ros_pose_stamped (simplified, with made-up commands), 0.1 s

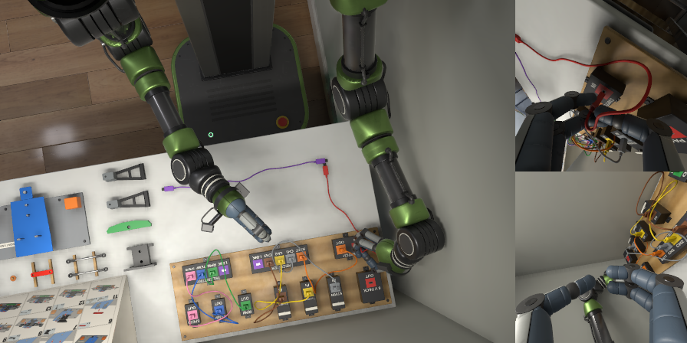R 523 -5 225, 79 57 -21, -17 -13 -98, 13, tips 0 -16 130, 12 15 131, -12 15 131. L 598 211 46, -19 -54 -82, 88 28 -38, 0, tips 0 1 124, 12 -14 134, -12 4 125. Base. Camera 461 -22 1401, -7 2 -100, 18 98 0
right_pose: {position: {x: 0.5229, y: -0.0052, z: 0.2252}, orientation: {x: -0.694, y: 0.352, z: -0.286, w: 0.560}}
right_gripper: {position: 0.0135}
right_thumb: {thumb_x: 0.0000, thumb_y: -0.0157, thumb_z: 0.1298}
right_index: {index_x: 0.0115, index_y: 0.0150, index_z: 0.1306}
right_middle: {middle_x: -0.0115, middle_y: 0.0147, middle_z: 0.1308}
left_pose: {position: {x: 0.5982, y: 0.2115, z: 0.0462}, orientation: {x: 0.526, y: 0.796, z: -0.289, w: 0.074}}
left_gripper: {position: 0.0000}
left_thumb: {thumb_x: 0.0000, thumb_y: 0.0010, thumb_z: 0.1238}
left_index: {index_x: 0.0115, index_y: -0.0139, index_z: 0.1342}
left_middle: {middle_x: -0.0115, middle_y: 0.0040, middle_z: 0.1247}
base: {forward: 0.0000, left: 0.0000, turn_left: 0.000}

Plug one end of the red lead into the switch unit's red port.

right_pose: {position: {x: 0.5233, y: -0.0051, z: 0.2250}, orientation: {x: -0.694, y: 0.353, z: -0.285, w: 0.559}}
right_gripper: {position: 0.0136}
right_index: {index_x: 0.0115, index_y: 0.0150, index_z: 0.1309}
right_middle: {middle_x: -0.0115, middle_y: 0.0148, middle_z: 0.1309}
left_pose: {position: {x: 0.5975, y: 0.2089, z: 0.0315}, orientation: {x: 0.530, y: 0.794, z: -0.290, w: 0.072}}
left_thumb: {thumb_x: 0.0000, thumb_y: -0.0166, thumb_z: 0.1090}
left_index: {index_x: 0.0115, index_y: 0.0162, index_z: 0.1139}
left_middle: {middle_x: -0.0115, middle_y: 0.0139, middle_z: 0.1173}
base: {forward: -0.0001, left: 0.0000, turn_left: 0.000}
